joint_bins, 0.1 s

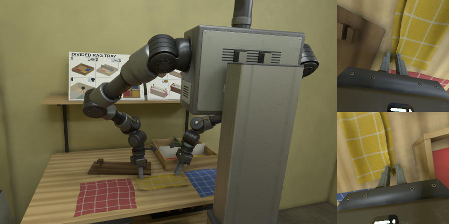R joints 48 -5 -97 58 -47 -20 44, 401 106 21, -4 34 -94, 99 11 0, 16. L joints 44 45 -90 91 -49 -27 39, 380 306 22, 2 -10 -100, -99 -10 -1, 16. Torso joints 932. Base. Camera -693 373 614, 96 -18 -22, -17 -98 4

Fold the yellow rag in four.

131 130 131 133 123 127 131 37 134 131 131 137 117 127 137 37 128 128 128 128
